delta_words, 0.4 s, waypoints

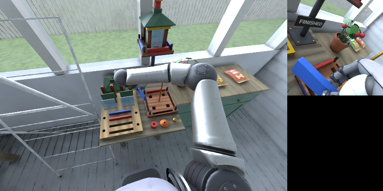R -26 469 430, -7 98 17, 86 -3 51, 7, tips 13 28 104, 19 48 106, 6 48 105, -8 36 47. Base. Head -15 51. Camera 1440, 0 78 63, 100 0 0

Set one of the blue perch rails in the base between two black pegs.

R right 41 down 73 near 1 tipaway 1 cw 17 close 7t502516494i499493497m499492496r500500500 B500500500
